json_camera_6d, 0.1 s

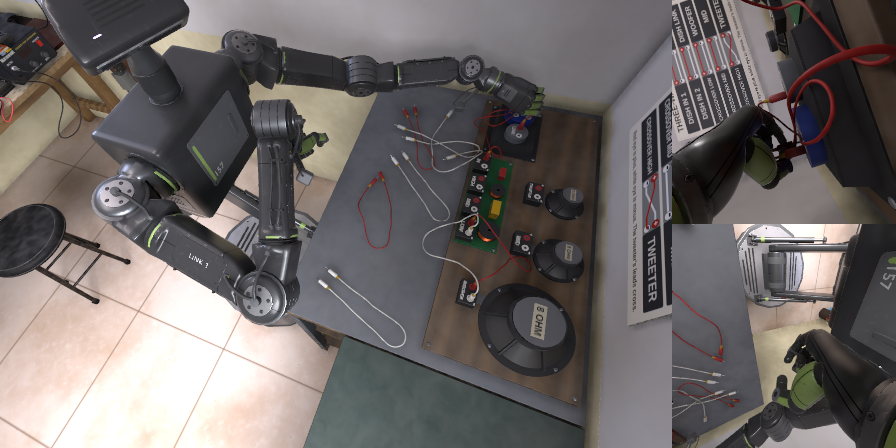R -41 -179 766, 63 -28 73, -65 32 69, 10, tips 17 29 106, 18 65 107, 6 44 74, -10 40 66, -21 39 60. L 566 -338 933, 92 -7 38, -28 -80 53, 0, tips 16 -35 106, 19 -55 108, 6 -45 63, -10 -43 56, -22 -42 51. Base. Camera 807, -9 -46 -88
{"right": {"position": [-0.041, -0.179, 0.766], "rotation": [0.426, 0.904, -0.018, -0.651, 0.321, 0.688], "gripper": 0.010, "thumb": [0.017, 0.029, 0.106], "index": [0.018, 0.065, 0.107], "middle": [0.006, 0.044, 0.074], "ring": [-0.010, 0.040, 0.066], "little": [-0.021, 0.039, 0.060]}, "left": {"position": [0.566, -0.338, 0.933], "rotation": [-0.266, 0.596, 0.758, -0.284, -0.800, 0.529], "gripper": 0.000, "thumb": [0.016, -0.035, 0.106], "index": [0.019, -0.055, 0.108], "middle": [0.006, -0.045, 0.063], "ring": [-0.010, -0.043, 0.056], "little": [-0.022, -0.042, 0.051]}, "base": [0.000, 0.000, 0.000]}

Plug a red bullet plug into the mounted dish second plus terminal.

{"right": {"position": [-0.040, -0.179, 0.766], "rotation": [0.426, 0.905, -0.018, -0.652, 0.320, 0.687], "gripper": 0.011, "thumb": [0.017, 0.029, 0.106], "index": [0.018, 0.066, 0.107], "middle": [0.006, 0.044, 0.074], "ring": [-0.010, 0.040, 0.066], "little": [-0.021, 0.039, 0.060]}, "left": {"position": [0.565, -0.340, 0.930], "rotation": [-0.268, 0.591, 0.761, -0.283, -0.803, 0.524], "gripper": 0.001, "thumb": [0.018, -0.044, 0.102], "index": [0.021, -0.045, 0.103], "middle": [0.006, -0.045, 0.063], "ring": [-0.010, -0.043, 0.056], "little": [-0.021, -0.042, 0.051]}, "base": [0.000, 0.000, 0.000]}
